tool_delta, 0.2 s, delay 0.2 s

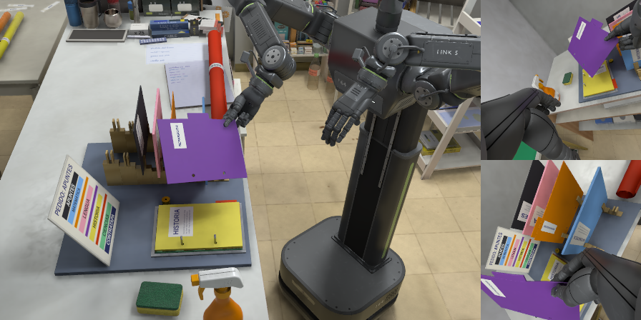R -27 737 980, -47 20 -86, -39 83 40, 0, tips 12 34 104, 20 41 105, 5 43 105, -8 36 47, -18 35 43. L 236 684 894, 0 100 0, 80 0 60, 81, tips 13 10 103, 18 -89 104, 3 -90 105, -11 -90 102, -24 -88 86. Base. Camera 990, 1 66 75, 100 -1 0

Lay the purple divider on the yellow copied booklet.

R440526555494516536500t510542468i491477486m497478485r500499500l500500500 L500500500500500500500 B500500500
